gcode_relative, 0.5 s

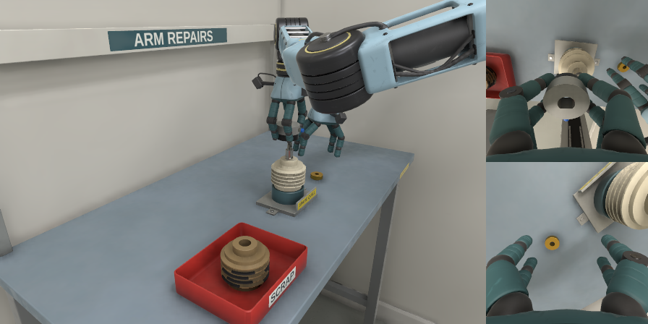R 488 -44 107, 12 9 -99, 62 77 14, 95, tips 19 -56 131, 19 55 131, -19 55 131, -19 -55 131. L 502 111 193, 0 1 -100, 8 -100 -1, 31, tips 19 23 130, 19 -24 130, -19 -26 131, -19 25 131. Base. Camera 129 825 438, 53 -76 -37, -82 -57 -1

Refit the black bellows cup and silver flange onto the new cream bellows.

T1 G91 G1 X8.0 Y-29.6 Z-33.1 A-3.8 B4.5 C30.9 S94.7
T2 G91 G1 X3.0 Y-8.7 Z-1.3 A0.0 B0.3 C-1.5 S16.2
